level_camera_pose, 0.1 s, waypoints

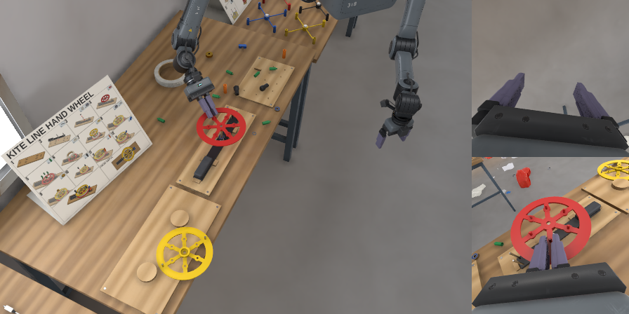R -91 1187 1056, 47 57 -67, -82 0 -57, 11. L 595 1354 1062, 0 100 0, 94 0 34, 94. Base. Camera 2097, 0 81 59, 100 0 0
R477797514547557433418500443011 L649839516500600500594500534094 B500500500

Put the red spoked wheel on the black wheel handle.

R477801514546558433418500443000 L649839515
